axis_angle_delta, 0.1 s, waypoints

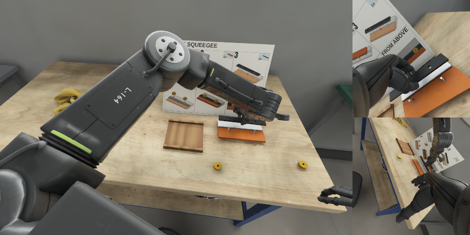R 343 -272 1007, 0 0 -100, 58 81 0, 81, tips 13 -10 103, 18 89 104, 3 90 105, -11 90 102, -24 88 86. L 601 -18 942, 3 2 -100, -94 -34 -3, 19, tips 12 -22 104, 20 -53 106, 4 -54 105, -8 -36 47, -18 -35 43. Base. Head 27 49. Camera 123 33 1414, 59 30 -75, 45 -89 0

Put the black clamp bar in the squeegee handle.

right position: 0.0 0.1 0.0; rotation: -0.16 -0.78 0.61 0.6; thumb: 0.0 0.0 0.0; index: 0.0 0.0 0.0; middle: 0.0 0.0 0.0; ring: 0.0 0.0 0.0; little: 0.0 0.0 0.0
left position: -2.3 -1.0 -1.6; rotation: -0.50 0.17 0.85 1.4; gripper: 0.4; thumb: 0.3 -2.0 -0.7; index: -0.2 1.1 -0.4; middle: 0.0 0.9 -0.4; ring: 0.0 0.1 0.1; little: 0.0 0.0 0.0
base: 0.0 0.0 0.0
